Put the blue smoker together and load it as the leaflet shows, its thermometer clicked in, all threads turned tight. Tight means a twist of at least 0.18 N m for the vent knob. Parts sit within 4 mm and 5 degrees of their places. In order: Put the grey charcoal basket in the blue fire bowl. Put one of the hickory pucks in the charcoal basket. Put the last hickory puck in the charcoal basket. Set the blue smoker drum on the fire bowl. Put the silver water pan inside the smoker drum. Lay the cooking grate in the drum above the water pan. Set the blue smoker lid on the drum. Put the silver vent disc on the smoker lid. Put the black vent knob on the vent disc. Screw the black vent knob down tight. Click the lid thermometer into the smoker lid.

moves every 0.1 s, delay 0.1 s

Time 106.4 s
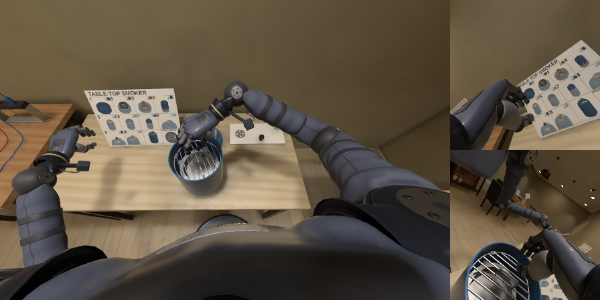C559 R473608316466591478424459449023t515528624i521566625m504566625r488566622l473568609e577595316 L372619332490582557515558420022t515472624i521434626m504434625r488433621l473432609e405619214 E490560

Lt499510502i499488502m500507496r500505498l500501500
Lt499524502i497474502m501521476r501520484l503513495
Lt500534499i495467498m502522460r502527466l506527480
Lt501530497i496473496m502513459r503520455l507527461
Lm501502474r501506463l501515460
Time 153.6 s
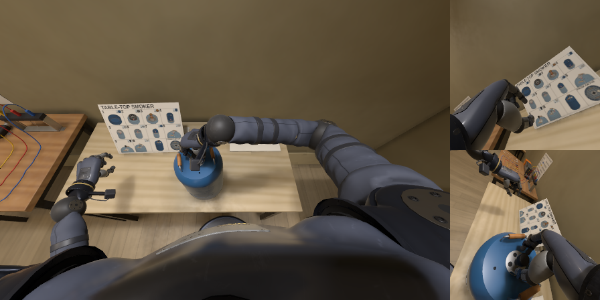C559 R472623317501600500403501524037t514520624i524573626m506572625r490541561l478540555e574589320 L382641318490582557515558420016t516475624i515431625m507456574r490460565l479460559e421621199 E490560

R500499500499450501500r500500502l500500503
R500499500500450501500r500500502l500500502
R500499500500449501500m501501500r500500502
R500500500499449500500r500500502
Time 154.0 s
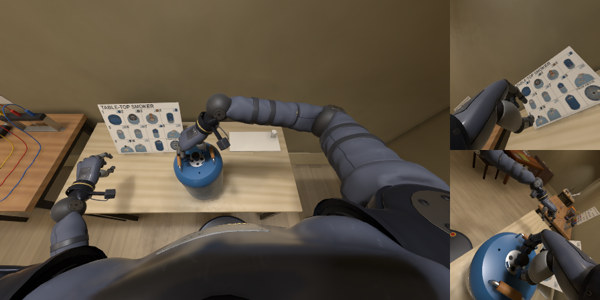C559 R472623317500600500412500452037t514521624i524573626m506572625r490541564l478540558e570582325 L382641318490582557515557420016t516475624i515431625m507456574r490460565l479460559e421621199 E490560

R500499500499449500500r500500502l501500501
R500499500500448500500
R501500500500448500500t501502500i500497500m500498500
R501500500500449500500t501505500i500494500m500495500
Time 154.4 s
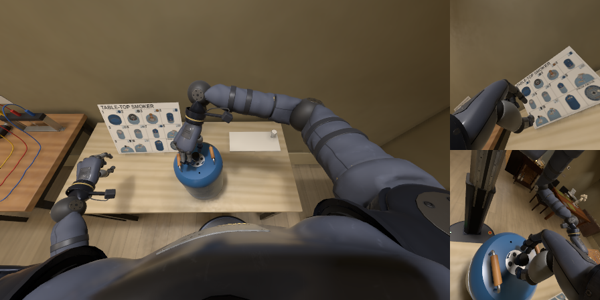C559 R473622317500600499469500405037t515521624i524572626m507573625r490541566l479539559e553579328 L382641318490582557515557420016t516475624i515431625m507456574r490460565l479460559e421621199 E490560

R500500500500449500500e456480503
R500499500500464500500t500505500i500494500m500495500e469478504
R500499500501484499500t500504500i500494500m500495500
Rt500499500i500494500m500495500
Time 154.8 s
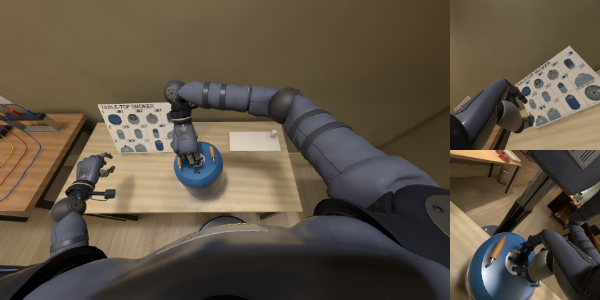C559 R473622317501600499520499402025t515525625i524565626m507566625r490541566l479539559e540572329 L382641318490582557515557420016t516475624i515431625m507456574r490460565l479460559e422621199 E490560

R501500500500500500500i500499500m500495500
Rt500503499i500497499m500499500
R500501501500516500500t501513497i499494498m499497498r500500499l500500499
R500501501501536500500t501518496i499492498m499495498r500500497l500500497
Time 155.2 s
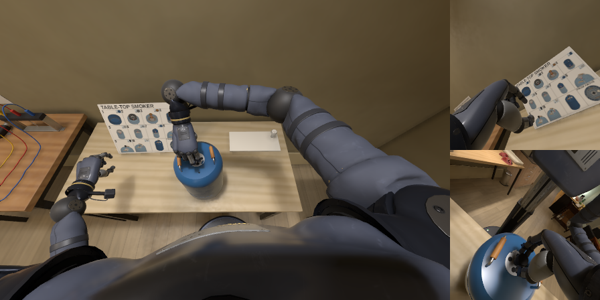C559 R473622317501600500512499401023t515525624i524563626m506564625r490541566l479539559e542573329 L382640318490582557515558420016t516475624i515431625m507456574r490460565l479460559e421621199 E490560

R501500500500548500500m499494497e544509501
R501500500500551501500t501514497i498491498r500500497
R500500500500551501500t503516496i498491497m500493497r500500497l501500498
R499501499500551500500t504517495i498489496m500491496l501501498e544503495
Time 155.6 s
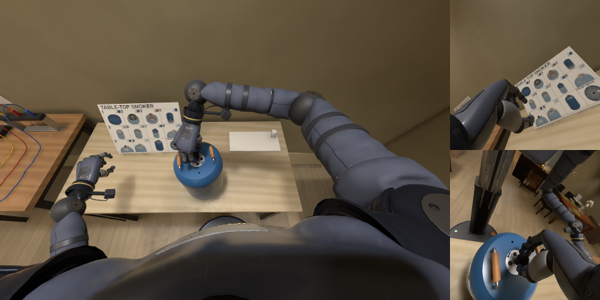C559 R472622317501600500451500413022t514527624i524563626m506564625r490541562l479540556e555575329 L382640318490582557515558420016t516475624i515431625m507456574r490460565l479460559e421621199 E490560

R499501500500551500500t504519494r500500497l501501498
R499500500500550501500t504520494l500500498
R499500500500549501500t503518495i498490497m500493497r500501497l500500498e523521486
R499500500500549500500t503516496i498491498m500494498l500500498e512535482
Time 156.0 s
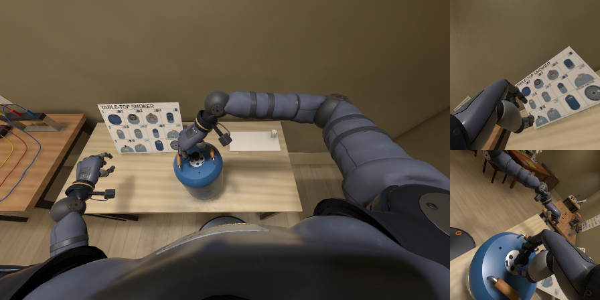C559 R472622317500600500403500477021t514527624i524563625m506564625r490541559l479540553e574579325 L382640318490582557515558420016t516475624i515431625m507456574r490460565l479460559e421621199 E490560

R499500500500550500500t504519495i498490497m500492497r500501498l500501498
R499500500500551500500t504520494i498488496m500491497
R499500501500552500500r499501499
R499500501500552500500i498489496l500501499
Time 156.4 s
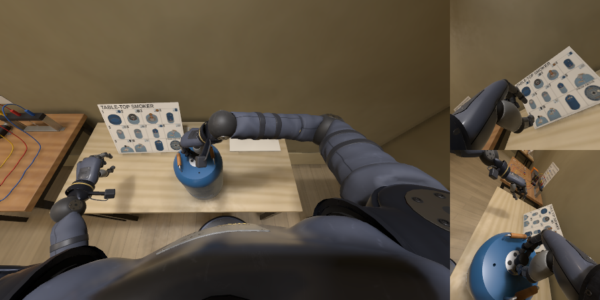C559 R472622318499600499413500549021t514527624i524563626m506564625r490542557l479541552e572591320 L382640318490582557515557420016t516475624i515431625m507456574r490460565l479460559e421621199 E490560

R499500501500541500500t502510497i499495498m500496498
R499500500500520499500t499500500i500501500m500501500r501499500l500499500
Rt500499500i500502500m500502500l500499501
Rt501498500i500503500m500503500
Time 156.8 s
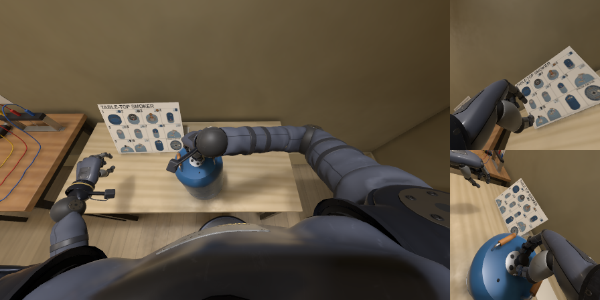C559 R472622318499600500436499577025t513525624i524564626m506565625r490541557l478541551e564596318 L382640318490582557515557420016t516475624i515431625m507456574r490460565l479460559e421621199 E490560

R500501500500488499500t501497500i500504500m500504500
R500501500500468499500t501494500i500509500m500506500r500499502l501500502
R501501500500454500500t501496500i500507500m500505500r499500504
R502500500500449500500t501499500r499499503l501499505
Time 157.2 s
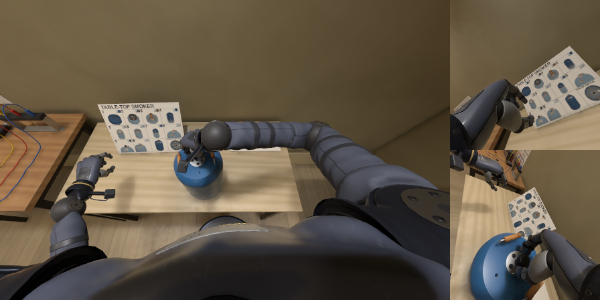C559 R472622317500600500411500546036t514520624i524572625m506571625r491540559l479541553e572591320 L382640318490582557515558420016t516475624i515431625m507456574r490460565l479460559e421621199 E490560

R502500500500449500500r500500506l500499503
R500499500500450501500m500501500l500500503
R499499500499451501500r500500504l500500502
R500499500499451500500
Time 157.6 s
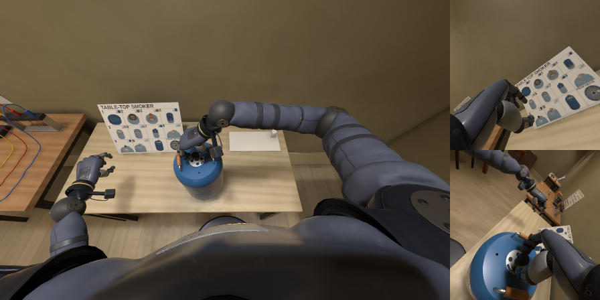C559 R472622317500600500403500475037t515521624i524573625m506572625r490540564l479540557e573581324 L382640318490582557515558420016t516475624i515431625m507456574r490460565l479460559e421621199 E490560

R500500500499451500500r500500502l500500502
R500500500499450500500r500500501l500500501
R501500500500449500500
R501499500500448501500l500499501
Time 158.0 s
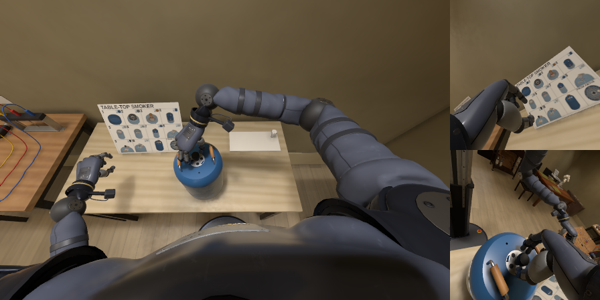C559 R472622317501600500445500416037t515521624i524573625m506573625r490540566l478540559e560579328 L382640318490582557515557420016t516475624i515431625m507456574r490460565l479460559e421621199 E490560

R500500500500448500500t500505500i500495500m500495500
R500500500500449500500
R500500500500457500500t500505500i500495500m500495500e462484501
R501500500500476500500t500501500i500495500m500495500
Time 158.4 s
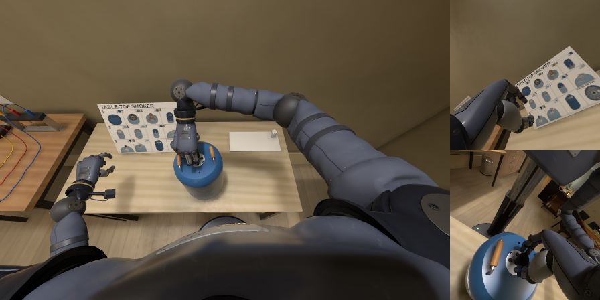C559 R473622317500600499514499401028t515525624i524568625m506568625r490540566l478539560e542574328 L382640318490582557515557420016t516475624i515431625m507456574r490460565l479460559e421621199 E490560

R501500500t500499500i500495500m500495500l501500500
Ri500495500m500495500
Ri500494500m500498500
Ri500494500m500501500
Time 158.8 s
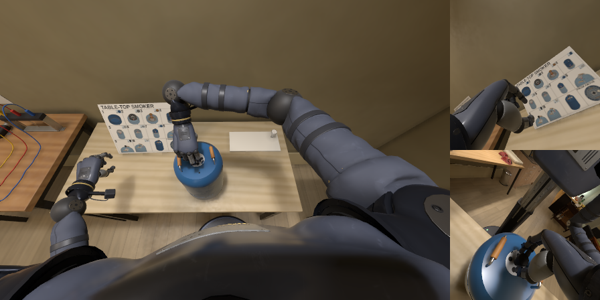C559 R472622317500600499520499402025t515523625i524563626m506564626r490540566l479539560e540573329 L382640318490582557515558420016t516475624i515431625m507456574r490460565l479460559e421621199 E490560

Rt500508499i499497499m500497499
R500501501501508500500t501515497i498495498m500493498r500500497l500500498
R500501501501527500500t501518496i498493497m500492497e523504502
R500500500500544500500t502515496r500500497l501500497
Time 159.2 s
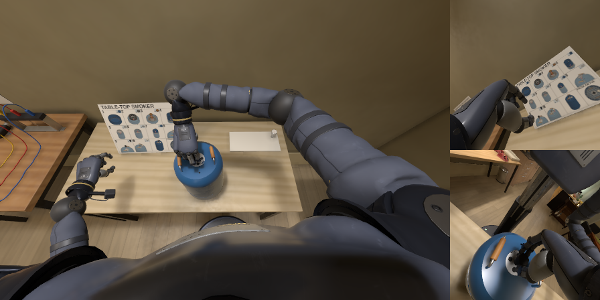C559 R473622317501600500503500400022t515526624i524563626m507563625r490540564l479539558e545574329 L382641318490582557515558420016t516475624i515431625m507456574r490460565l479460559e421621199 E490560

R500500500500550500500t502516496i499491497m499492497r500500497
R500501500500551500500t503518495i498490496m499491496r500500497l501501497e547508497
R500500500500552501500t503519495m499490496r500500497
R500500501500552501500r500500497l500500498
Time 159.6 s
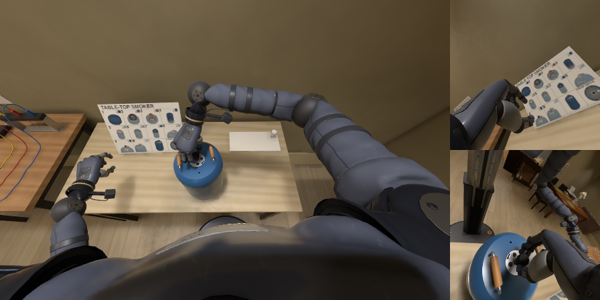C559 R472622317501600500434500425021t514526624i524562625m506563625r490540561l479540555e563577328 L382641318490582557515557420016t516475624i515431625m507456574r490460565l479460559e421621199 E490560

R500500501500550501500r500500497l500500498
R499500500500549500500e526511490
R499500500500549500500e516530483
R499500500500550501500t503519494r499501499l500501498
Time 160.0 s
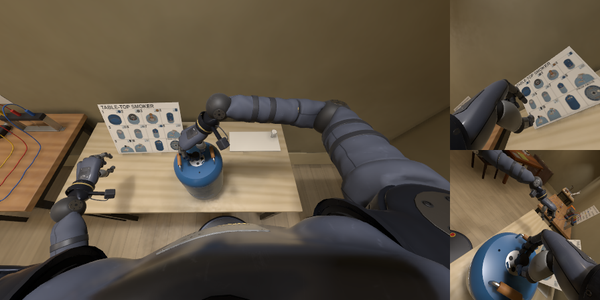C559 R472622317500600500401500488021t514526624i523562625m506563625r491540558l479540553e574583323 L382640318490582557515557420016t516475624i515431625m507456574r490460565l479460559e421621199 E490560

R500500500500551500500e497528485
R500500500500551500500
R499500500500551500500r500501499l500501499
R499500500501547500500t502513497i499493498m500493497e468518495
